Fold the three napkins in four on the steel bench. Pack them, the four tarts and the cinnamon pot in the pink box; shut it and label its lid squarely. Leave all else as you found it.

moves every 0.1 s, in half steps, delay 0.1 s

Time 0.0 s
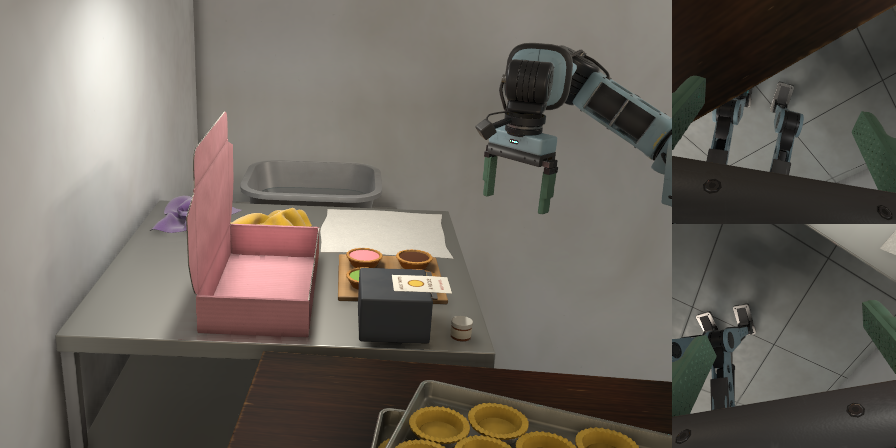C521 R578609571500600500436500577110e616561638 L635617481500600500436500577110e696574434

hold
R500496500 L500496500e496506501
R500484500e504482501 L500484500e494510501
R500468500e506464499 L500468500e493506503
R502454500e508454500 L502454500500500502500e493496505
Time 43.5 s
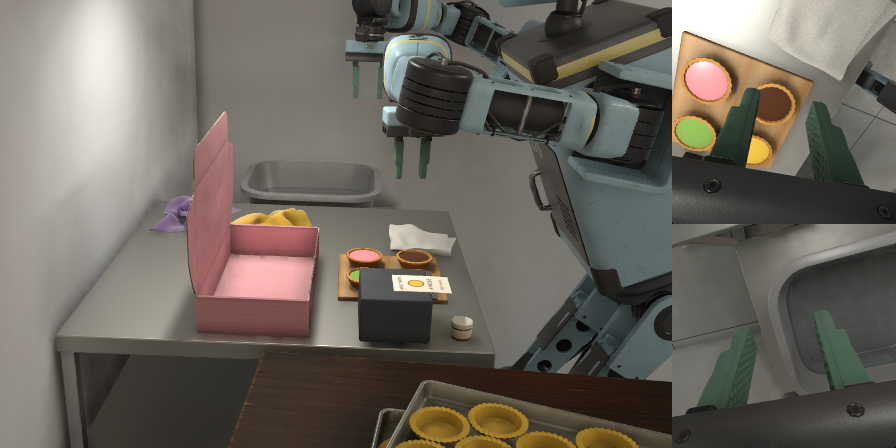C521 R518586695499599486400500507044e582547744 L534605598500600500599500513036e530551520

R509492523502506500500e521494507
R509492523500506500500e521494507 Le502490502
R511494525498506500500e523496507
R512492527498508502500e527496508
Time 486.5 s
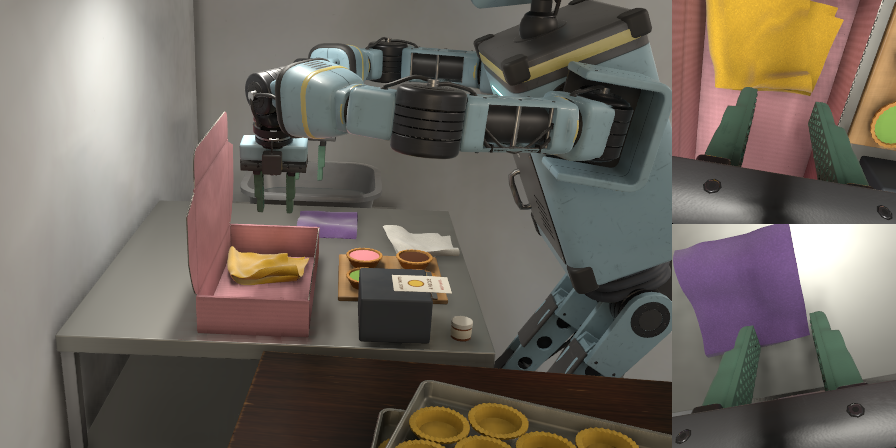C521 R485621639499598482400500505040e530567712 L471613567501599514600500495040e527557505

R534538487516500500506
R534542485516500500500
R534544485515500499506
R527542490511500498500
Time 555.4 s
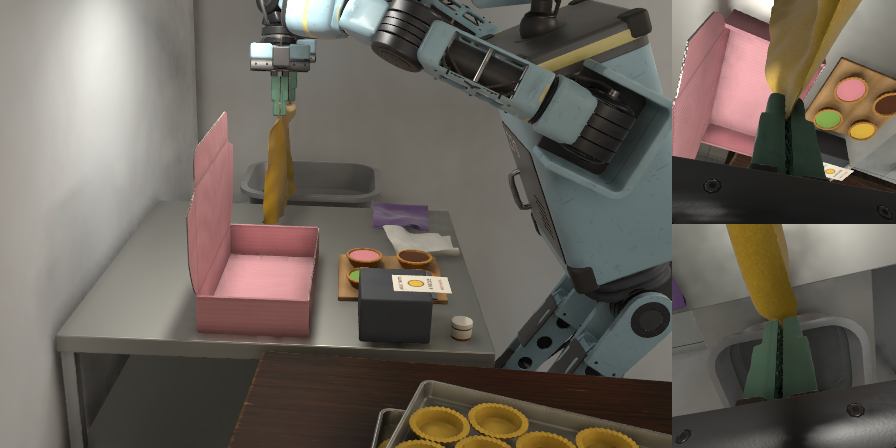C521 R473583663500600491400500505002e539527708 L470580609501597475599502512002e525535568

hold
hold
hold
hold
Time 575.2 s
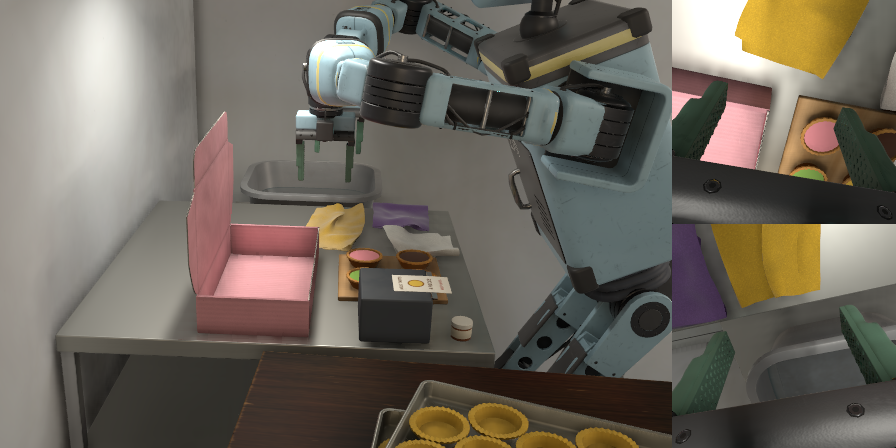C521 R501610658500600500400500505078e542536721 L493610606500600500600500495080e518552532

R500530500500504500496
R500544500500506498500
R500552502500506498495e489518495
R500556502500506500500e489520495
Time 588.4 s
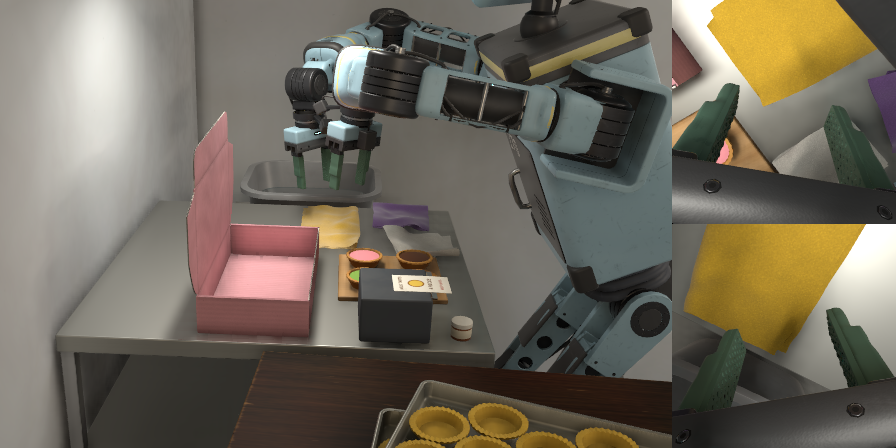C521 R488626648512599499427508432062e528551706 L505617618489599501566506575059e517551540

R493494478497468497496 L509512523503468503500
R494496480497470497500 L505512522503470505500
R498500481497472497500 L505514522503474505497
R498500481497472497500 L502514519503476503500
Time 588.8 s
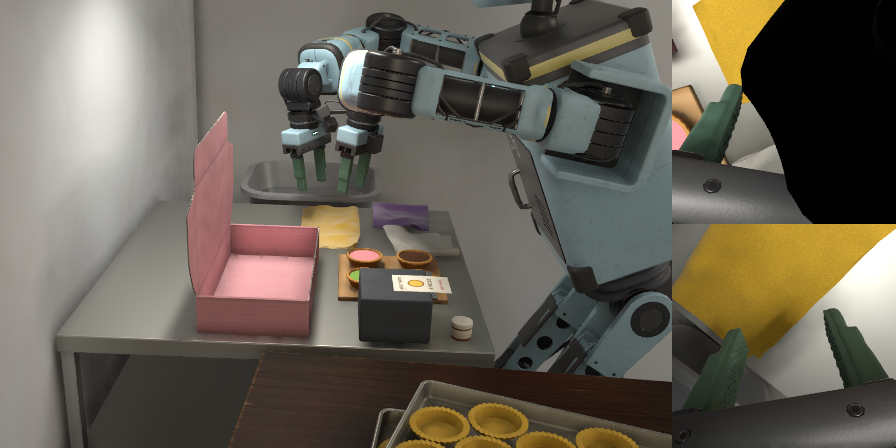C521 R487625644514599499443507418058e527552703 L507620622486599501550506587056e517551544

R500502482497472497500 L500514518503476503500
R502504482497472497500e493506484 L498514518503476503500
R502506482495470497496e493506484 L500516520505476503500
R500506484495472497500e495506487 L500518520505476503500
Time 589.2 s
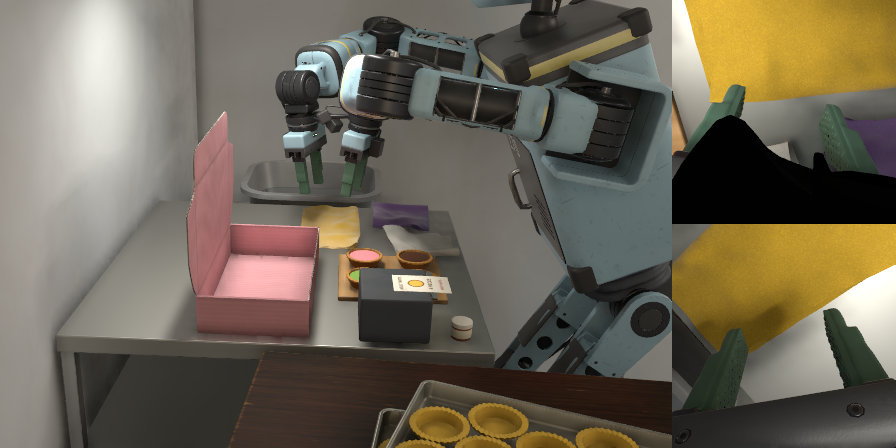C521 R487626639516599499464505407057e525554698 L507623627484599501531504595056e516554550

R501508484494472499496e495508487 L500518520503476503496e500504520
R503508484494474499500 L498516518503478503500
R501508486497476497500 L499514516503480503496
R501508488497478497500 L501514515504482501500
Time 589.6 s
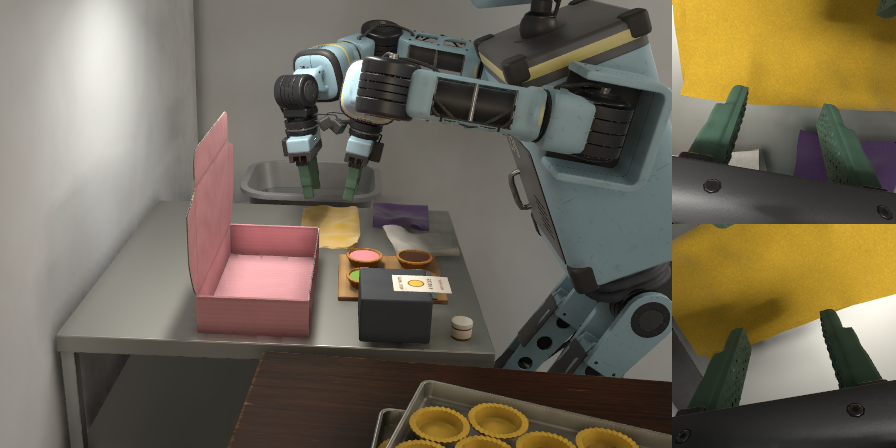C521 R487628636518598499483502401053e523556695 L507627631482598501514502599052e517555554

R503508488496482499497 L499512512504486501500
R502506492498486500500 L498510510502490502500
R501504494498490500500 L501506506502492502500
L500502502
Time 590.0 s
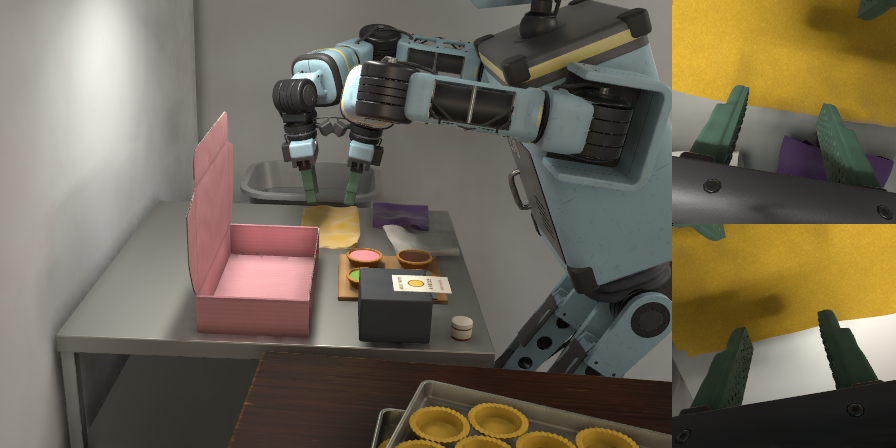C521 R487629634519598499494500400050e523557694 L507629633481598501506500600052e517557556

L500502500
hold
hold
R500510502 L500510502
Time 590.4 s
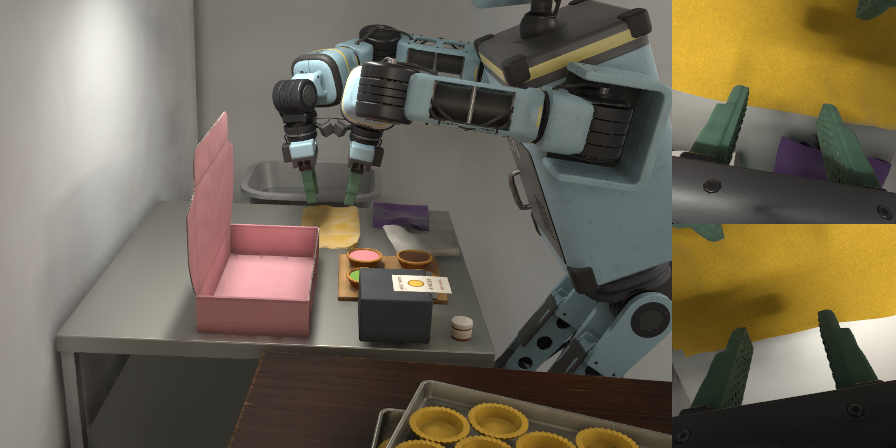C521 R487629634519598499495500400050e523558694 L507629633481598501505500600052e517557556

R499520504500502500500 L498520502500502500500
R499530506500504500500 L498528502500504500500
R497532505500504500500 L497532503500504500500
R497534505500504500500e497514495 L497536503500504500500
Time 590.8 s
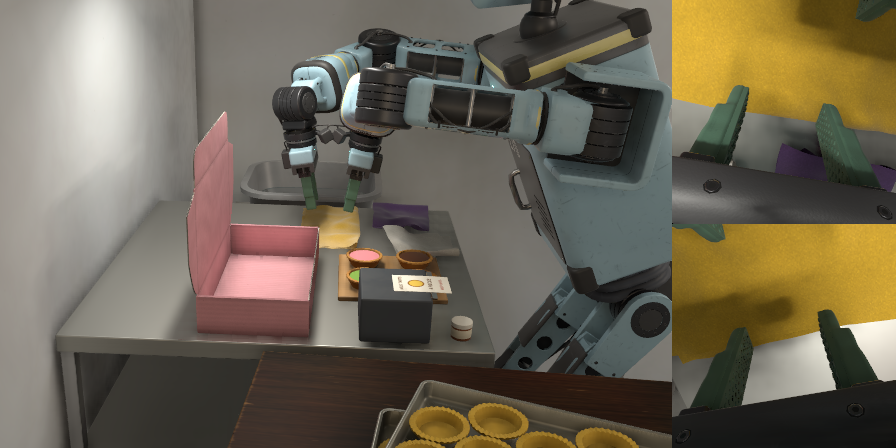C521 R487634635519598498493500400050e523560694 L507634633481598502507500600052e516559557

R499536504e499510496 L498534502500504500500
R499532504500502500500e498514498 L500530502
R500528502 L500528502
R500522502 L500522502
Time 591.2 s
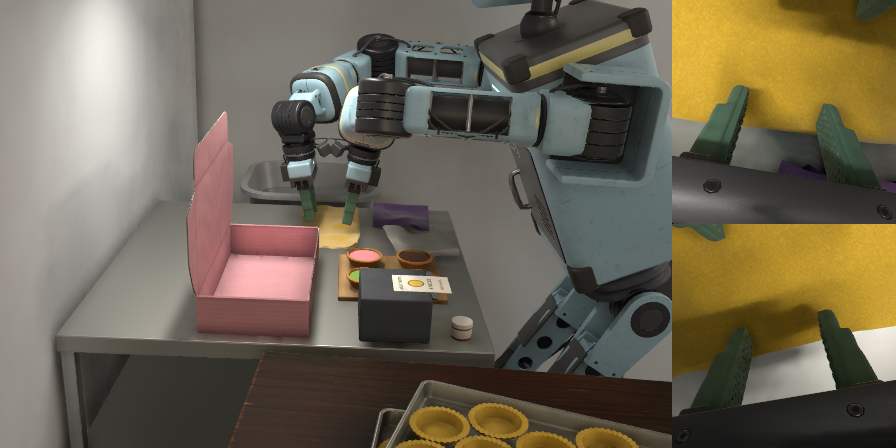C521 R487641636519598498491500400050e523563694 L506641634481598502509500600052e516564558

R498516500 L500516500e501502504
R500514500 L500514500
R500512500 L500512500
R500510500 L500512500
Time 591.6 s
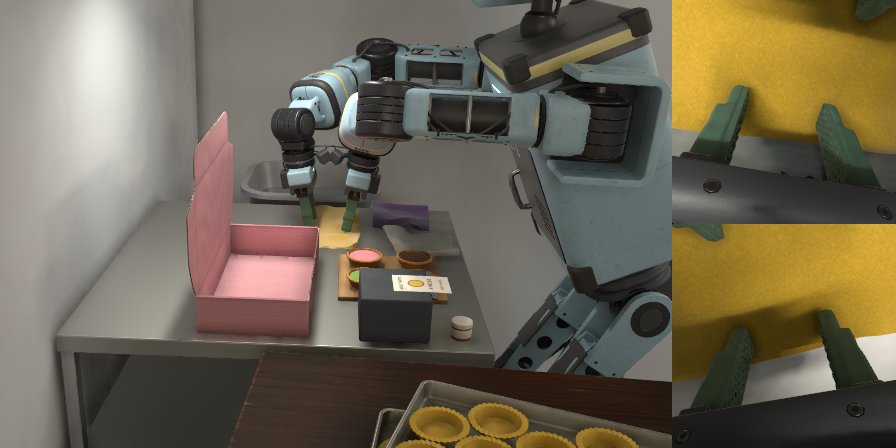C521 R487644636519598498491500400050e522565693 L506644634481598502509500600051e517565559

R500508500 L500508500500500500497
hold
R500510500 L498510498
hold
R502510500500500500494 L500510498498500500496
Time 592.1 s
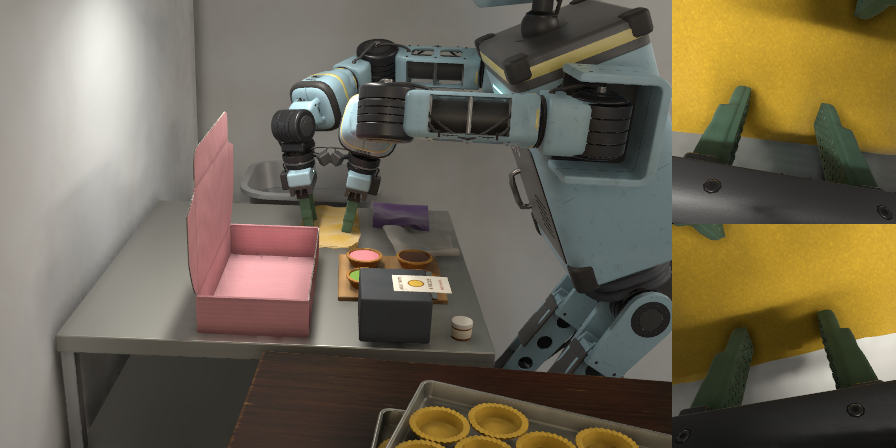C521 R487645636519598498491500400050e522566693 L506645634481598502509500600049e517566559

hold
hold
L498510498
R500510502500500498496 L498510498500502498495
hold
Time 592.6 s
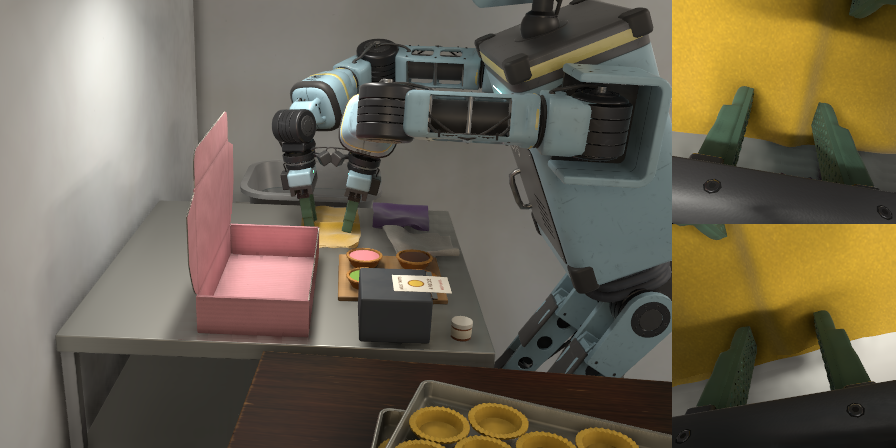C521 R487645636518598498491500400044e522566693 L506645634481598502509500600045e517566559

R500510500500500498495 L498510498498500500495
hold
R502510502500500500495 L498510500500500500496
hold
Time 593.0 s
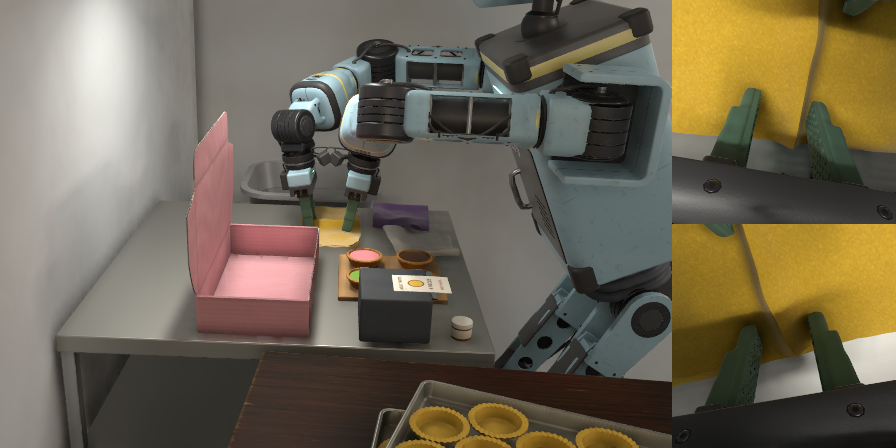C521 R487645636519598498491500400036e522566693 L506645634481598502509500600035e517566559

R502510502500500498495 L498510498498500500495
hold
R500510500500500498495 L498510498500498500495
hold
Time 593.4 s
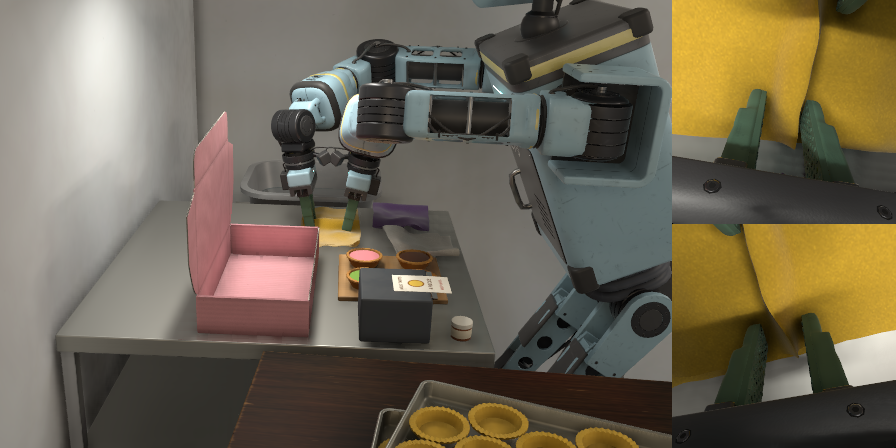C521 R487645636519598498491500400024e522566693 L506645634481598502510500600022e517566559

R502510502500500500495 L498510498498500500496
R502510502
R502510502500500500494 L498510500500500498495
hold
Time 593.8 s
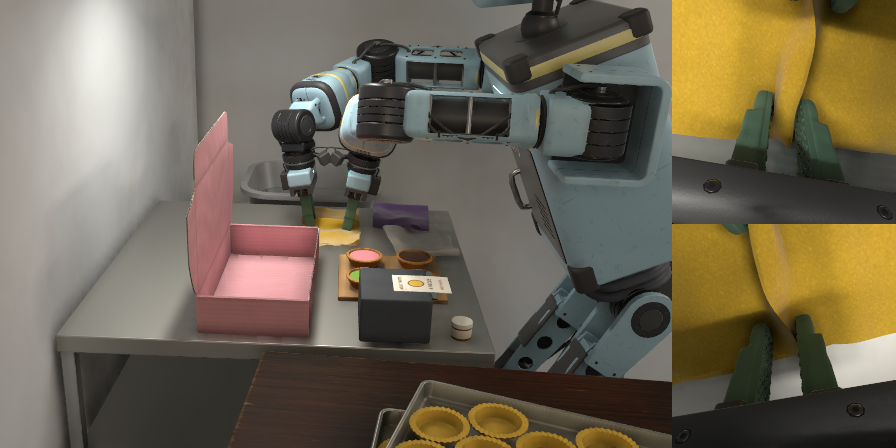C521 R487645636519598498491499400019e522566694 L506645634481598502509500600019e517566559

R500510502502500498496 L498510498500500500495
hold
R502510502500500498496 L500510498498500500494
hold
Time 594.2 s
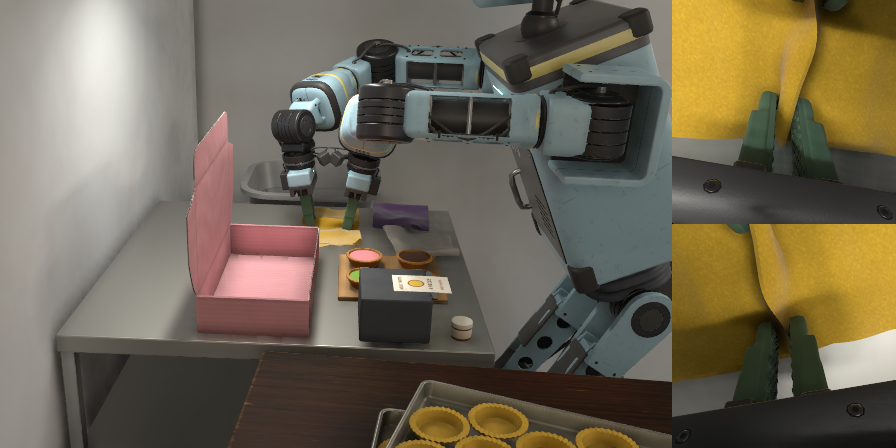C521 R487645636519598498490500400011e522566693 L506645634481598502509499600013e517566559

L498510498498500500494
R502508502 L498508498500500500494
L498508498500500500494
hold
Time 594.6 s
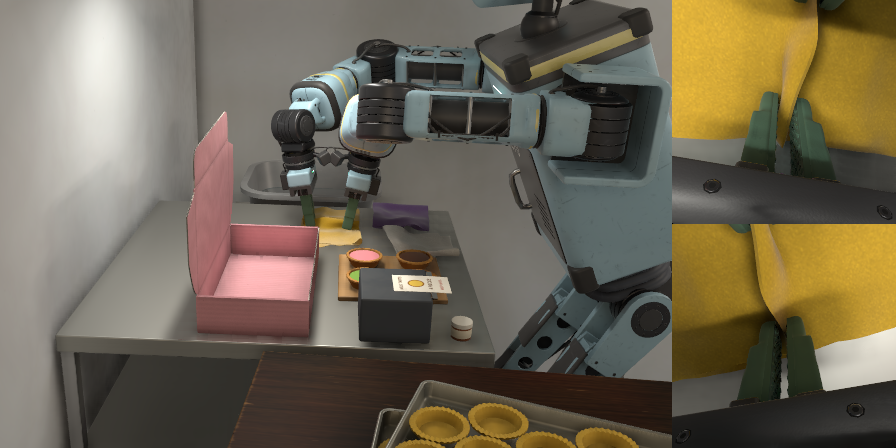C521 R487645636519598498490500400007e522566693 L506645634481598502509499600011e517566559

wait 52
R500502500 L498502498
R500496500 L498496498
R502490500500500500490 L498490498
R502486500 L500484498
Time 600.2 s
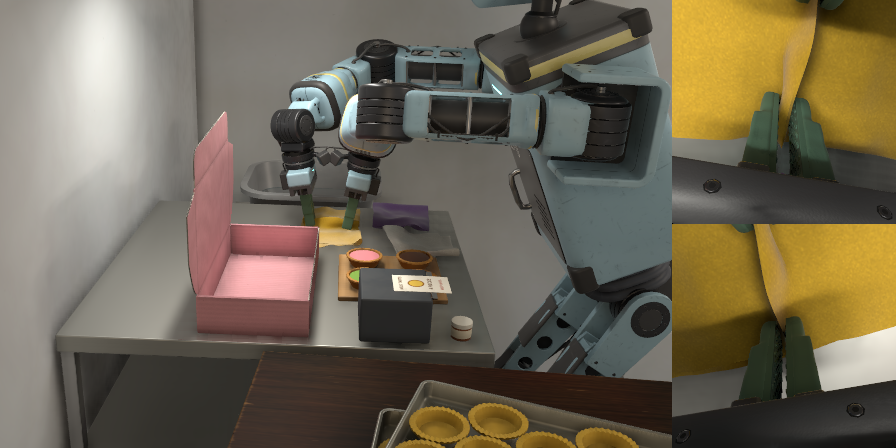C521 R487644636519598498490500400004e522566694 L506644634481598502509500600010e517566559

R500484500 L502484500
R500486500 L502486500
R500490500 L500490500
R500492500 L500494500
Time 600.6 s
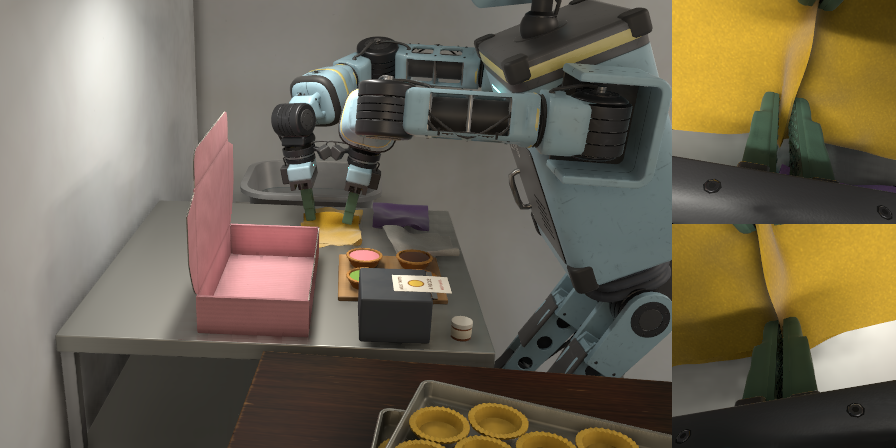C521 R487641636519598498490500400002e523564694 L506641634481598502509500600010e516564558

L500496500
hold
hold
hold
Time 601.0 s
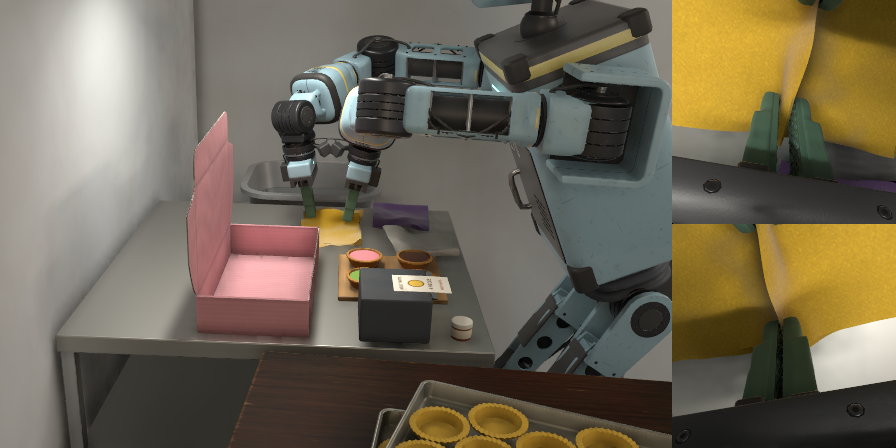C521 R487640636519598498490500400002e523564694 L506640634481598502509500600010e516564558

R500494500 L500494500
R500486500 L500486500
R500480500e500482500 L500480500
R500480500 L500480500e500482498
R500476500 L500478500
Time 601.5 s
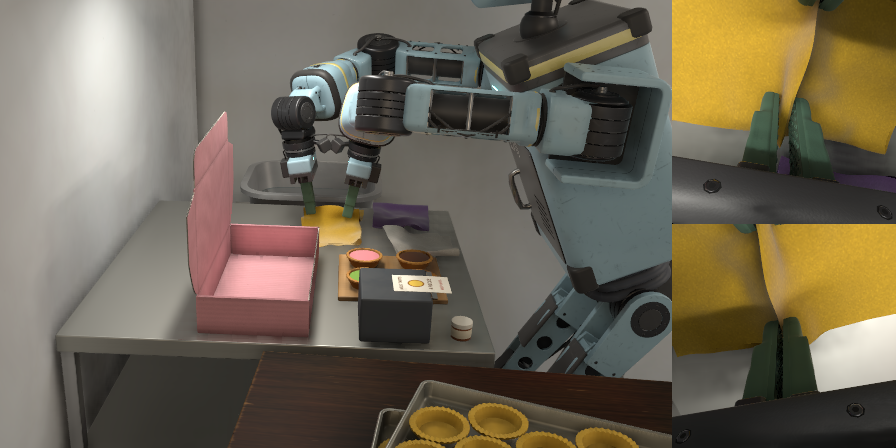C521 R487637636519598498490500400002e523561694 L506637634481598502509500600010e516561557

R500474500 L500476500
R500480500 L502478500
R500482500 L500480500
R500486500 L500486500
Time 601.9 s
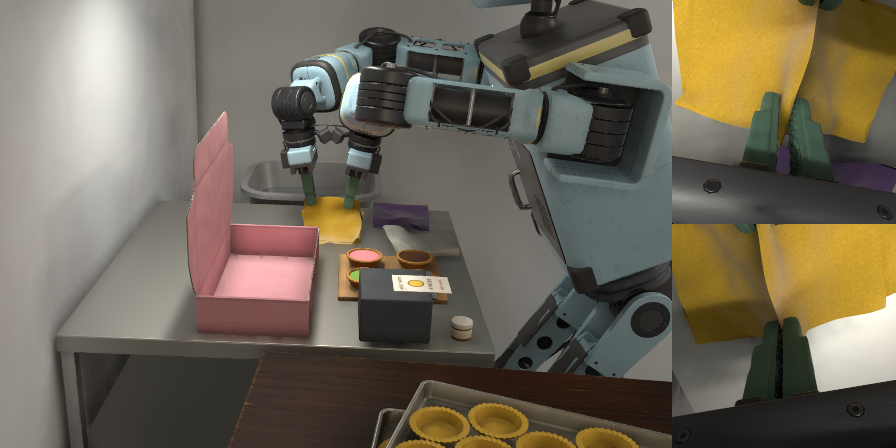C521 R487632636519598498490500400002e523559695 L506632634481598502509500600010e517559557

R500490500 L500492500
L500496500
hold
hold
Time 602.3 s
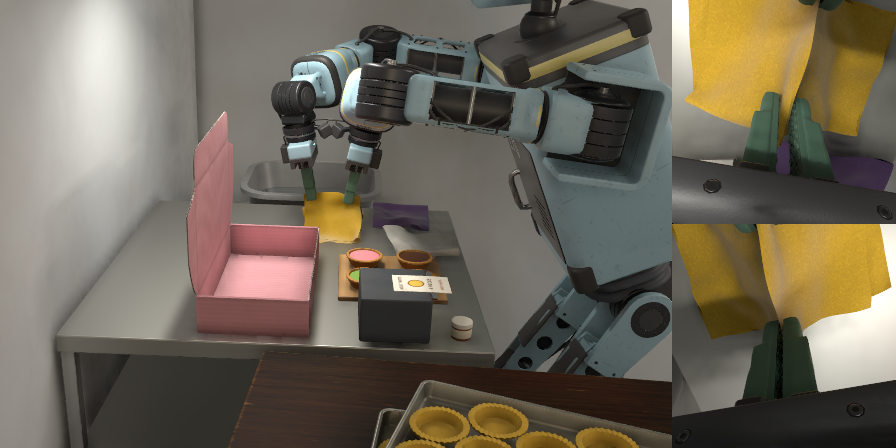C521 R487630636519598498490500400002e523558695 L506630634481598502509500600010e517558557

hold
hold
R500502500500500500511
hold
hold
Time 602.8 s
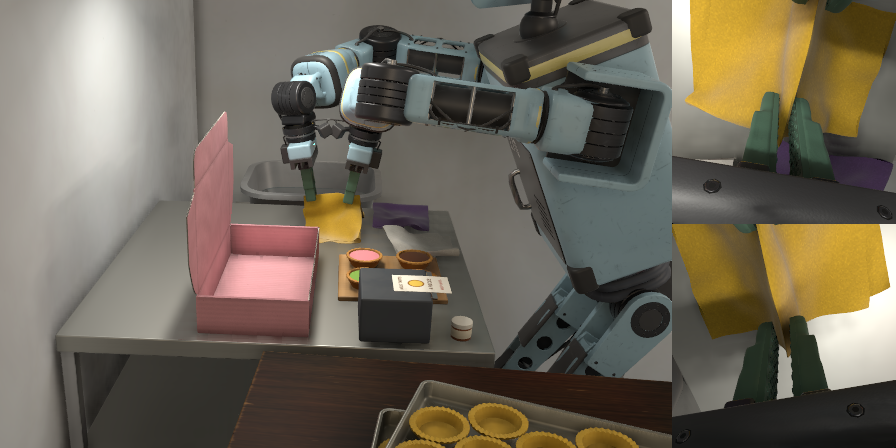C521 R487630636519598498490500400013e523558695 L506630634481598502509500600010e517558557

hold
R500502500500500500514
hold
R500504500500500500513
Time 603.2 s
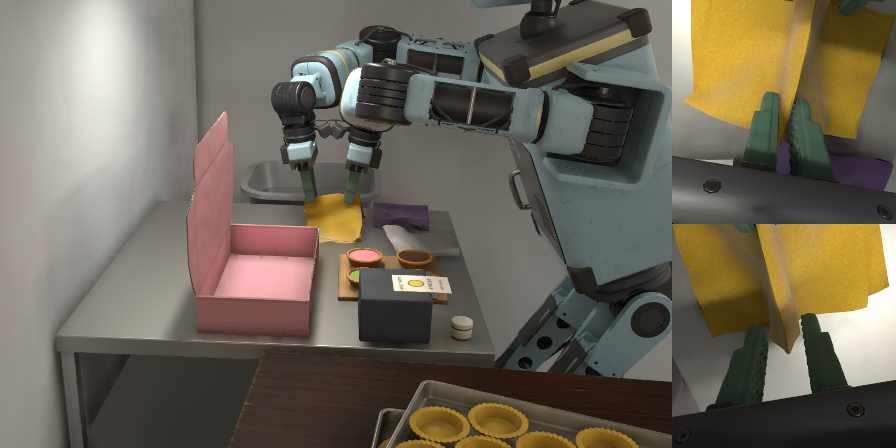C521 R487631636519598498490500400027e523558695 L506630634481598502509500600010e517558557

R500506500
R500508500
R500510500
R500512500500500500504
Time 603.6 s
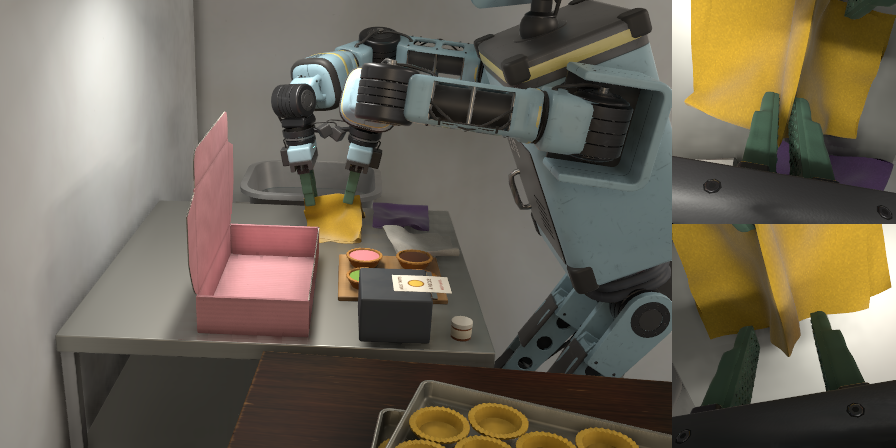C521 R487632636519598498490500400040e523559695 L506630634481598502509500600010e517558557

R500516502
R500520502
R500522502
R500520500500500500503
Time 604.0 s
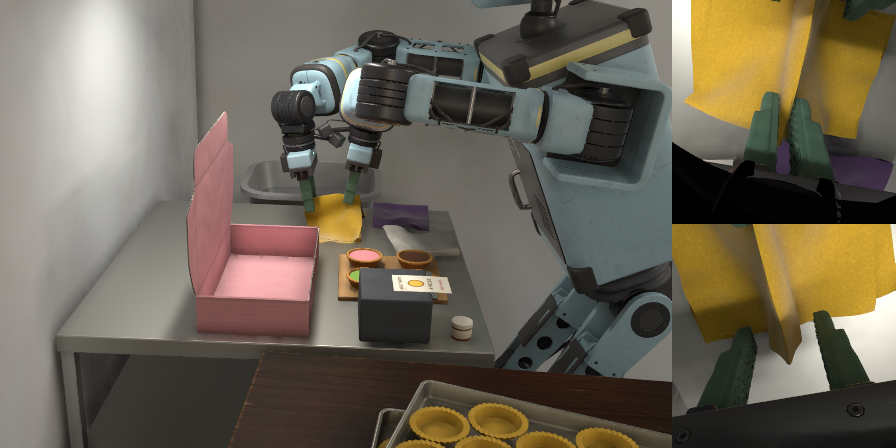C521 R487636636519598498490500400044e523562695 L506630634481598502509500600010e517558557

R498518500
R498514502
R500510502
R500506500
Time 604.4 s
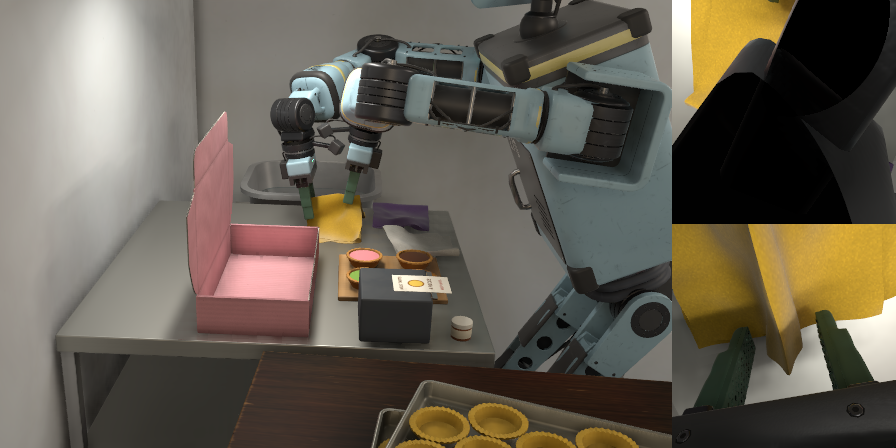C521 R487639636519598498490500400047e523563695 L506630634481598502509500600010e517558557

R500504500
hold
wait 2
R500502500500500500495
R500502500500500500489e499492496
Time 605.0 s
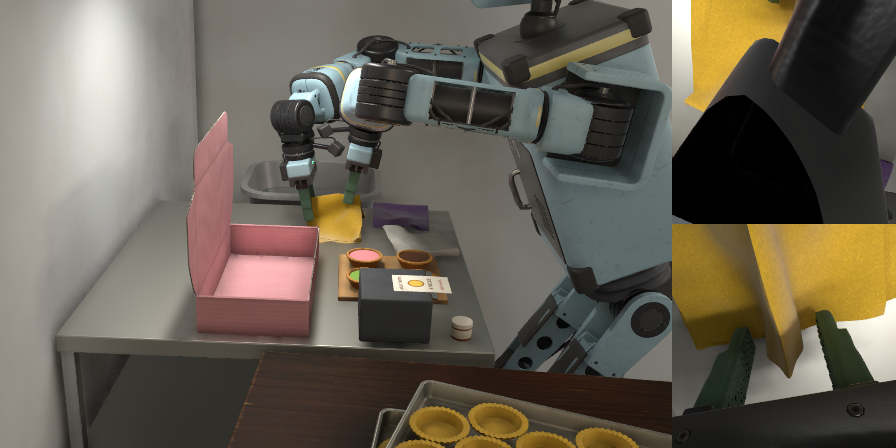C521 R487640636519598498490500400047e523564695 L506630634481598502509500600010e517558557

R500504500e499494496
R500502500
hold
hold
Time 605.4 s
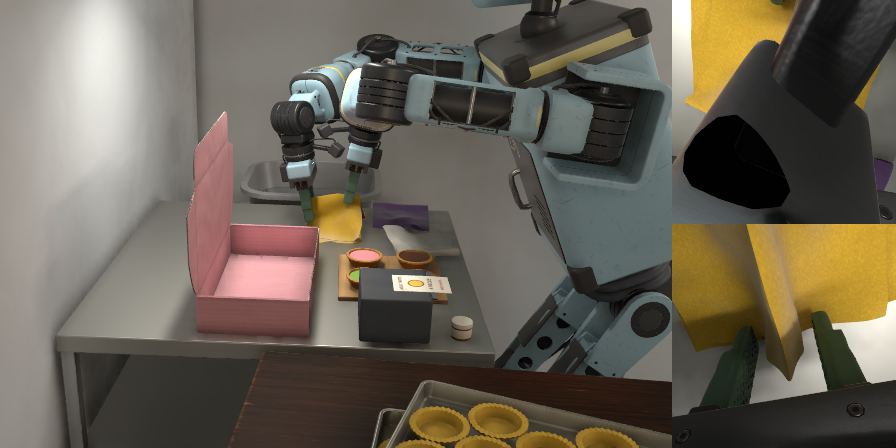C521 R487640636519598498490500400036e523563694 L506630634481598502509500600010e517558557

R500500500500500500495
hold
R500500500500500500495
hold
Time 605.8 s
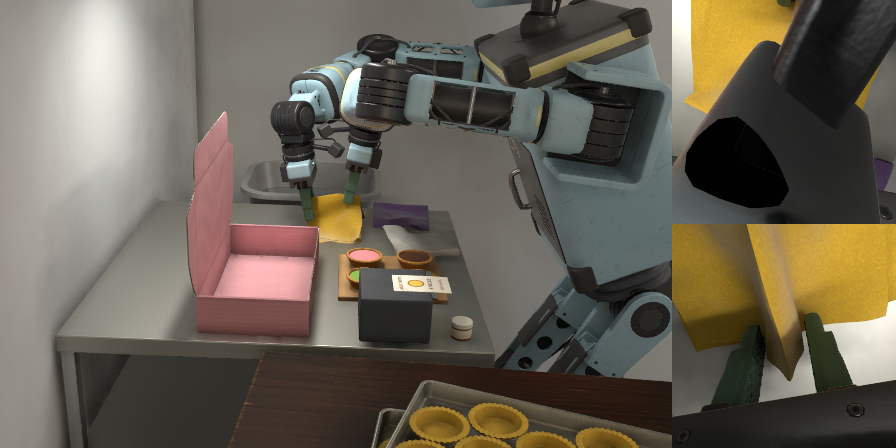C521 R487640636519598498490500400026e523563694 L506630634481598502509500600010e517558557

R500500500500500500495
hold
R500500500500500500493
hold
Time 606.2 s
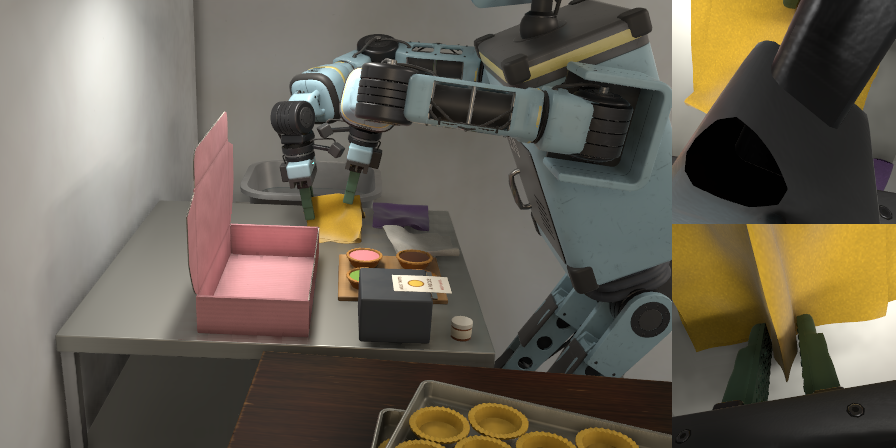C521 R487640636519598498490500400015e523563694 L506630634481598502509500600010e517558557

hold
hold
R500500500500500500497
R500500500500500500506
hold
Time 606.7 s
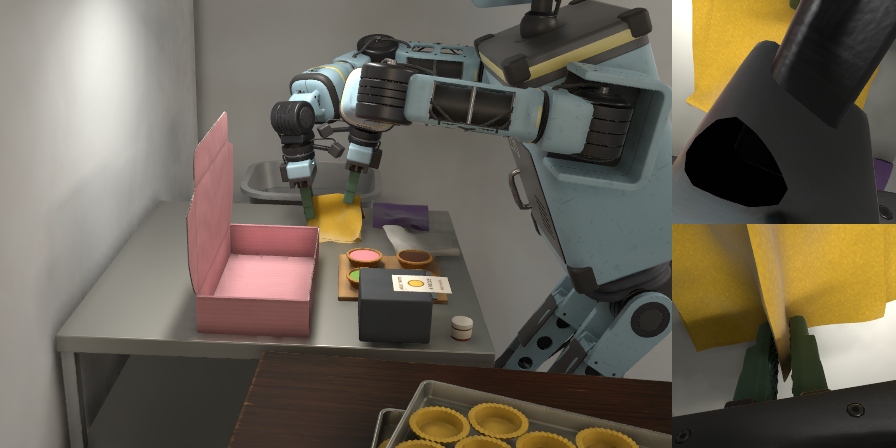C521 R487640636519598498490500400010e523563694 L506630634481598502509500600010e517558557

hold
R500500500500500500497
hold
R500500500500500500495
hold
